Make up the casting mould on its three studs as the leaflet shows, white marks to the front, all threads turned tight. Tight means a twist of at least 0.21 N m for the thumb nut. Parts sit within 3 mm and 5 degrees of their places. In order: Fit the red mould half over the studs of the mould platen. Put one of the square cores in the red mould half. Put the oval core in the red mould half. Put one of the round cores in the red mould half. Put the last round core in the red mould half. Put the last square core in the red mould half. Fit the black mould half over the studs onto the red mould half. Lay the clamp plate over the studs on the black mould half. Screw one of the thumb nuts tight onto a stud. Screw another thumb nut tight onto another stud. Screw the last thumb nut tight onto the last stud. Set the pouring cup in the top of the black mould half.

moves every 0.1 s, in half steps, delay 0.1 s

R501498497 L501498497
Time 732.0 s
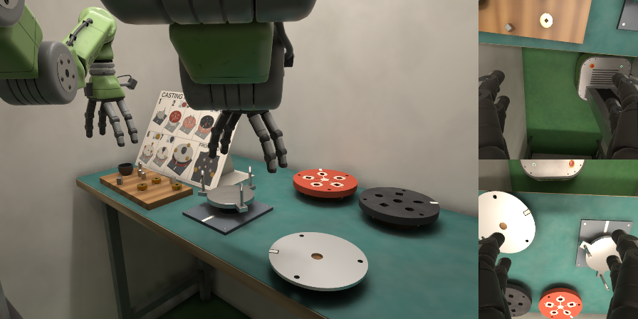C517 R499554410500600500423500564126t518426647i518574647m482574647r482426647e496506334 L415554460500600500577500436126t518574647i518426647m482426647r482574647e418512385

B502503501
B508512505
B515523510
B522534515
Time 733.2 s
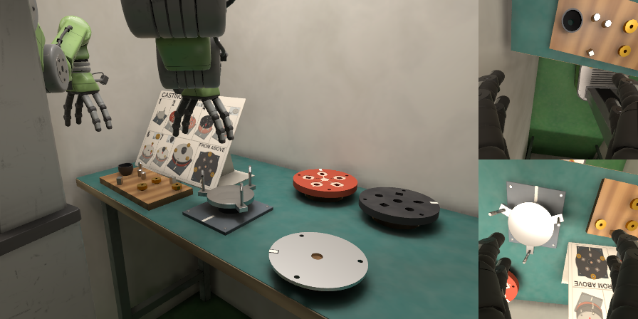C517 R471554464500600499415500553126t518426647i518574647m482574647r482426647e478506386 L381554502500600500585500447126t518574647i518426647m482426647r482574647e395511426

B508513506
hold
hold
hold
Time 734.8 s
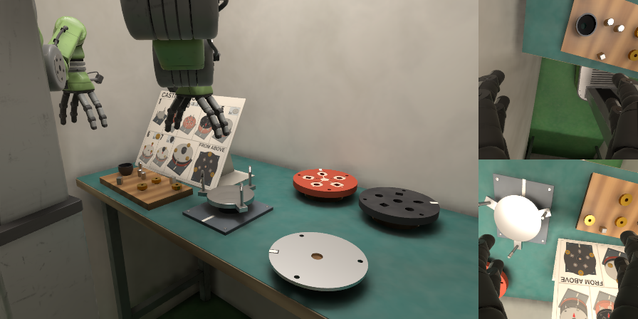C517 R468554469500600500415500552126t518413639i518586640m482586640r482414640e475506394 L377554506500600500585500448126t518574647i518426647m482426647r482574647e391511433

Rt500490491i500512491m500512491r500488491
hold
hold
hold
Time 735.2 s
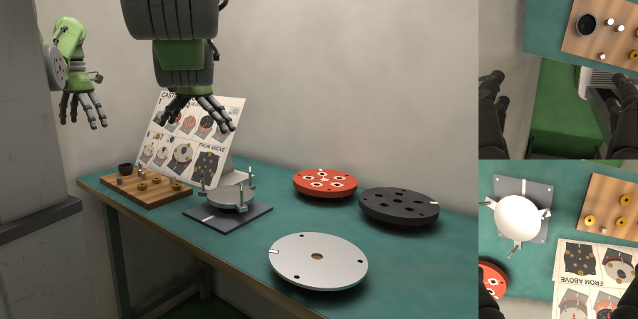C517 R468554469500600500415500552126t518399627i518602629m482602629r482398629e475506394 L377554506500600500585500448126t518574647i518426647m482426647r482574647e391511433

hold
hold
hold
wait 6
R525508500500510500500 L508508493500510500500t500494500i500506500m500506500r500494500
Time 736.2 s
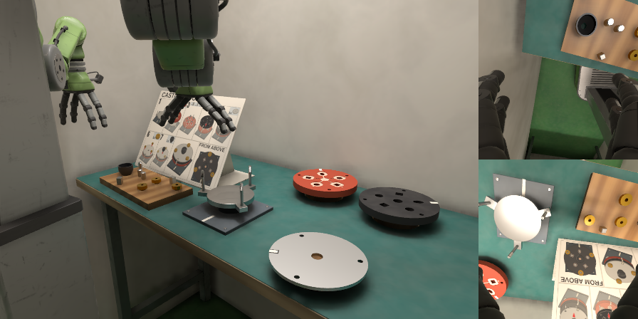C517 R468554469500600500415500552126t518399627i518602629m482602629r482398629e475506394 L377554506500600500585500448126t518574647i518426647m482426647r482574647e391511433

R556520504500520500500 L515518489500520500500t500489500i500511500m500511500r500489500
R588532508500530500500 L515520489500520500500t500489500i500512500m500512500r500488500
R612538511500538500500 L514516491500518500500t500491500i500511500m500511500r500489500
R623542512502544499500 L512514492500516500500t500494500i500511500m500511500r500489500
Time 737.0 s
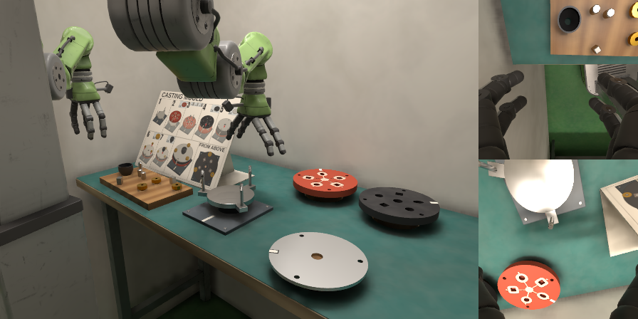C517 R509570474499600499451500587126t518399627i518602629m482602629r482398629e484512400 L382561503500600500570500429088t518555647i518451647m482451647r482549647e392516429

R626544513501544497500 L510514493500514500500t500491500i500512500m500512500r500488500
R628544513501544497500 L512516492500516500500t500491500i500512500m500512500r500488500
R626544513501544497500 L512516492500516500500t500491500i500512500m500512500r500488500
R623544512501544497500 L512516490500516500500t500492500i500512500m500512500r500488500
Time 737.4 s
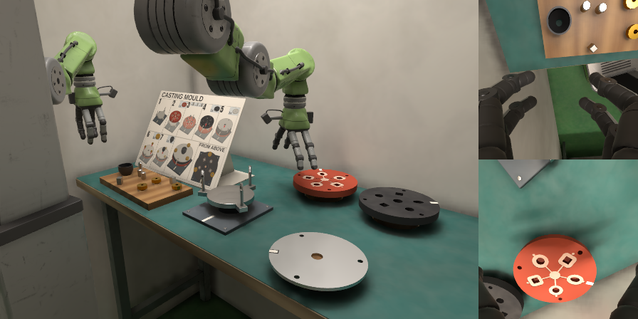C517 R536580477499600499482501598126t518399627i518602629m482602629r482398629e496513410 L385565502500600500561500421063t518544647i518465647m482465647r482535647e392518427

R612542511501540497500 L512516492500518500500t500490500i500512500m500512500r500488500
R576544508503528497500 L513518490500520500500t500488500i500506500m500506500r500494500
R537542503503514497500 L513518490500520500500t500488500i500505500m500505500r500495500
R510526499 L513520490499520498500t500491500i500502500m500502500r500498500
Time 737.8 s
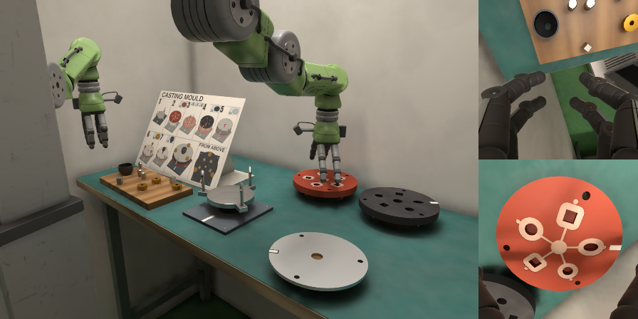C517 R557590480499600499507501600126t518399627i518602629m482602629r482398629e511508420 L388569501499600500549500413038t518531647i518477647m482477647r482523647e392519425

R500506500 L513522490499522498500t500493498i500513496m500513496r500487496
L515524489500524500500t500497500i500501500m500501500r500499500
L517526488500526500500t500495499i500505499m500505499r500495499
L521530487500530500500t500498500i500495501m500495501r500505501
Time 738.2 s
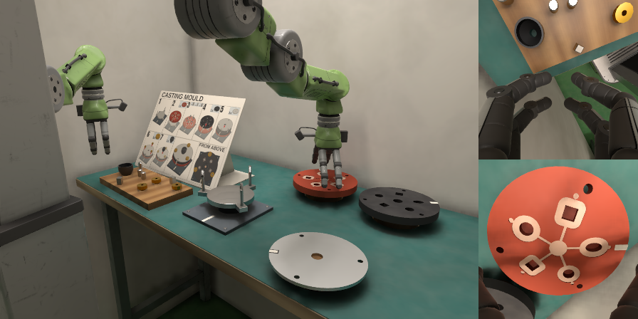C517 R557592480500600500508500600126t518399627i518602629m482602629r482398629e512507421 L391574498500600500534500406024t518523646i518483646m482483646r482517646e392521422

L524534484500534500500
L528540483502538499500i500496501m500496501r500504501
L528544483502540499500
L521544485500532500500
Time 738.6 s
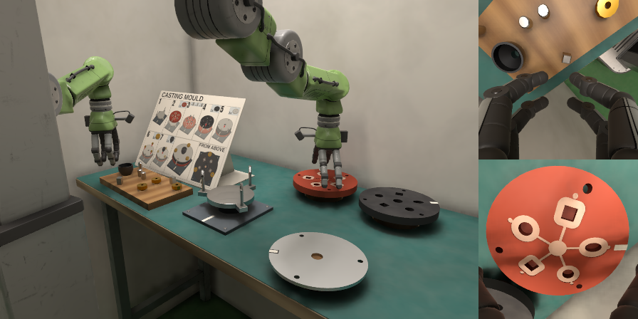C517 R557592480500600500508500600126t518399627i518602629m482602629r482398629e512507421 L397582496499600500508500400025t518521646i518479646m482479646r482521646e392524419

Re501496502 L512542490499518498500t500500501e499518496
L505526496499508498500
L501508497
hold
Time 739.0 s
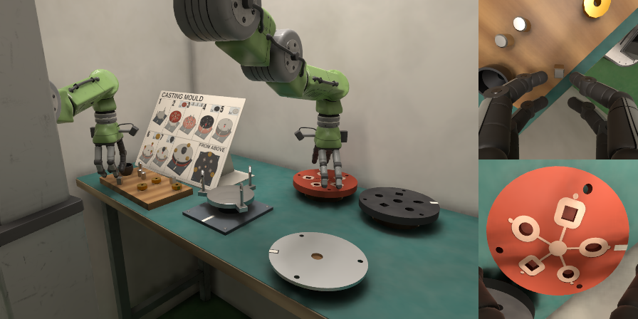C517 R557592480500600500508500600126t518399627i518602629m482602629r482398629e512507421 L400590494500600500495500400026t518521647i518479647m482479647r482521647e392527417

hold
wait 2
R497498497
L497498499
hold
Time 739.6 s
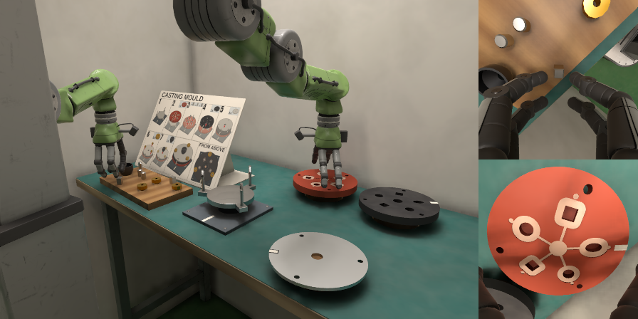C517 R557592480500600500508500600126t518399627i518602629m482602629r482398629e512507421 L400590494500600500495500400026t518521647i518479647m482479647r482521647e392527417

hold
hold
R499510496
R499522496
R497526499
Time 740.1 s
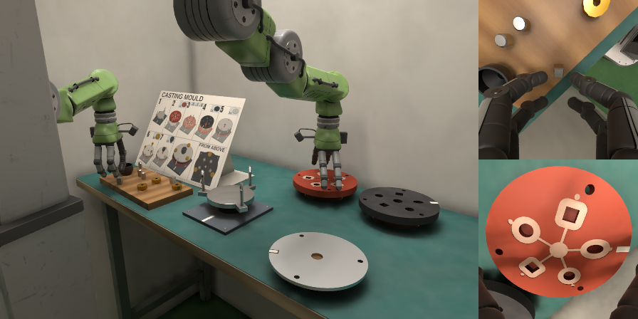C517 R557594479500600500508500600126t518399627i518602629m482602629r482398629e512507421 L399589494500600500495500400026t518521647i518479647m482479647r482521647e392527417

R498522501
R499512498
hold
hold
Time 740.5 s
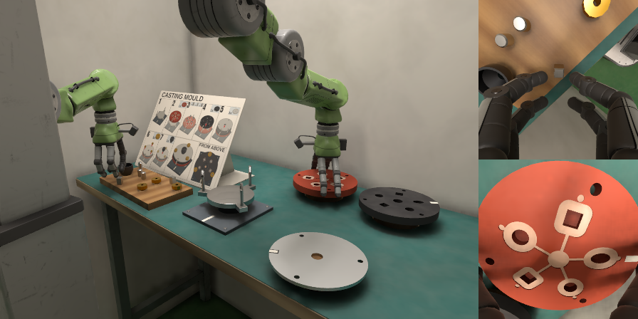C517 R557598480500600500508500600126t518399627i518602629m482602629r482398629e513507422 L399589494500600500495500400026t518521647i518479647m482479647r482521647e392527417

hold
Rt500505504i500494503m500494503r500506503
hold
Rt500505504i500494504m500494504r500506504
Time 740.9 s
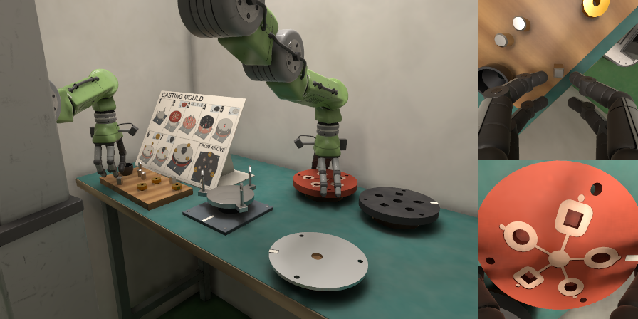C517 R557598480500600500508500600126t518401629i518598631m482598631r482402631e513507422 L399589494500600500495500400026t518521647i518479647m482479647r482521647e392527417

Rt500506505i500502499m500501499r500499500
hold
Rt500501501i500495503m500496503r500505503
Rt500505503i500486508m500487508r500513508
Rt500511506i500479512m500478512r500520511
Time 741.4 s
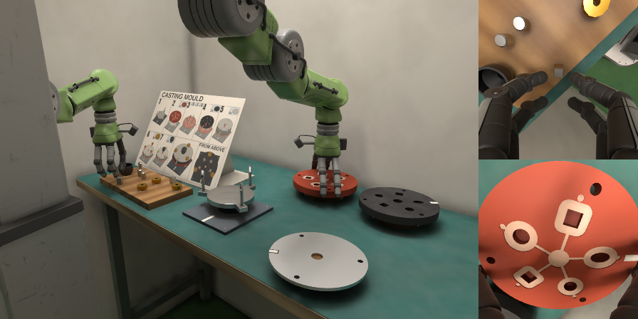C517 R557597480500600500508500600126t518405633i518596632m482596632r482404633e513507422 L399589494500600500495500400026t518521647i518479647m482479647r482521647e392527417

Rt500513507i500479511m500476512r500521511
R497502497i500481510r500521511
Ri500483509m500480510r500521511
Ri500484508m500481509
hold
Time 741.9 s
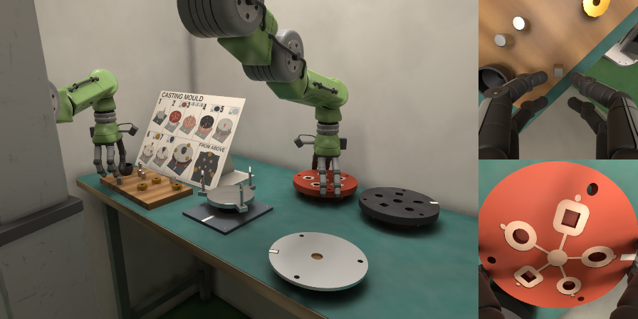C517 R557597480500600500508500600126t518408634i518591635m482591636r482407634e513507422 L399589494500600500495500400026t518521647i518479647m482479647r482521647e392527417

R497492497
R494470495500496500500
R486454494500484500500
R469448489500468500500
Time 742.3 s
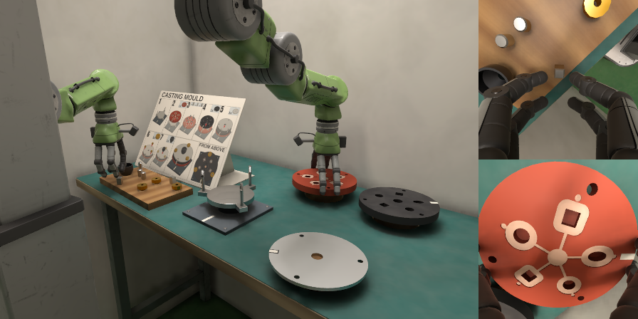C517 R556594479500600500505500600126t518409634i518591636m482591636r482407635e512508420 L400590494500600499495499400026t518521647i518479647m482479647r482521647e392527417

R454450481500454500500
R450454480502448499500i500486507r500520510
R448460481501446497500
R448466481499446498500e466502471
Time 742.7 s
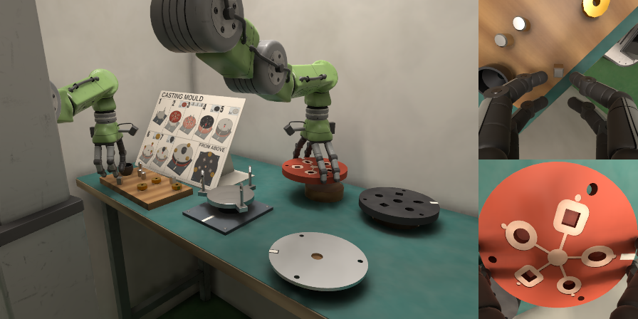C517 R547585476501600501471499596126t518409634i518591636m482591636r482407635e504512413 L399589494500600500495500400026t518521647i518479647m482479647r482521647e392527417

R450466482500446500500e469498474 Le500502500
R450466482500448500500e471496473 Le501508502
R448470481499448498500e470498472 Le501508502
R448468481499446498500
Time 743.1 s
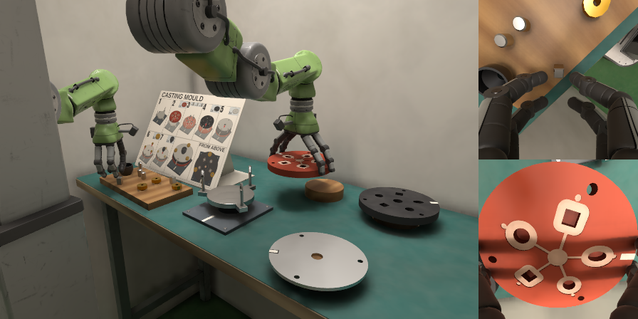C517 R536579472501600502436500577126t518409634i518591636m482591636r482407635e496513405 L399589494500600500495500400026t518521647i518479647m482479647r482521647e392527417

R447474479499446498500i500487507r500521510
R450480480499448498500
R450488480498448501500
R450492480498448501500
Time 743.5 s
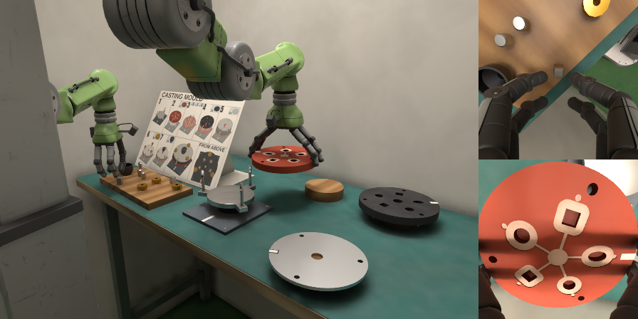C517 R525574468502600502411501545126t518409635i518591635m482591636r482408635e489513398 L399589494500600500495500400026t518521647i518479647m482479647r482521647e392527417

R448494481499448498500
R448494481499448498500
R447494479499446498500
R449494478499448498500
